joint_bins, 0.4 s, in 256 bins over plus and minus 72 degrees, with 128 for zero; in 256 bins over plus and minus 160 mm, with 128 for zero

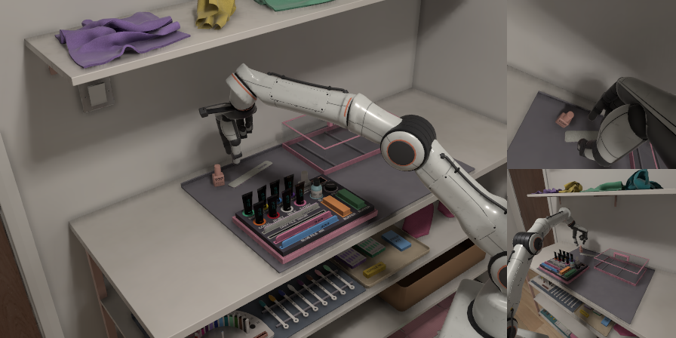R joints 0 43 43 -49 80 21, 846 -70 118, -4 -2 -100, 76 -64 -2, 25, tips 21 34 176, 22 100 177, 9 62 106, -14 57 94, -30 56 84. Torso joints 297. Base. Camera 47 1097 931, 45 -72 -52, -86 -51 -5

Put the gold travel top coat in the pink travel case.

128 138 112 129 132 124 48 128 128 128 128 128 128 128 128 128 128 128 128 128 128 128 128 128 128 128
